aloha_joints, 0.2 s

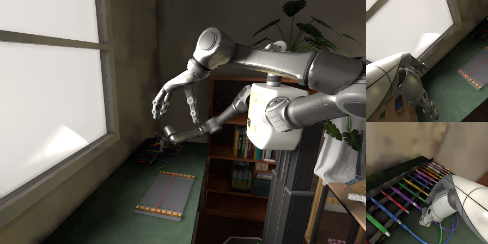R joints 26 40 -40 91 8 -96 128, 647 -418 63, 27 2 -96, 7 -100 0, 4, tips 17 36 122, 19 66 124, 7 47 80, -11 44 71. L joints 55 112 -26 130 109 -65 27, 482 381 548, 0 0 -100, -94 34 0, 104, tips 9 10 133, 25 -112 135, 6 -113 135, -11 -113 131. Torso joints 829. Base. Camera 451 1007 718, 2 -96 -29, -100 -3 2
[0.965, 1.955, -0.458, 2.276, 1.899, -1.128, 0.468, 1.00, 0.009, 0.010, 0.133, 0.025, -0.112, 0.135, 0.006, -0.113, 0.135, -0.011, -0.113, 0.131, 0.448, 0.702, -0.698, 1.586, 0.144, -1.670, 2.227, 0.04, 0.017, 0.036, 0.122, 0.019, 0.066, 0.124, 0.007, 0.047, 0.080, -0.011, 0.044, 0.071, 0.829, 0.000, 0.000, 0.000]

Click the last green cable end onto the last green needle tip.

[0.965, 1.953, -0.458, 2.276, 1.896, -1.128, 0.468, 1.00, 0.009, 0.010, 0.133, 0.025, -0.112, 0.135, 0.006, -0.113, 0.135, -0.011, -0.113, 0.131, 0.427, 0.749, -0.756, 1.694, 0.139, -1.555, 2.119, 0.04, 0.017, 0.036, 0.122, 0.019, 0.065, 0.124, 0.007, 0.046, 0.080, -0.011, 0.044, 0.071, 0.829, 0.000, 0.000, 0.000]
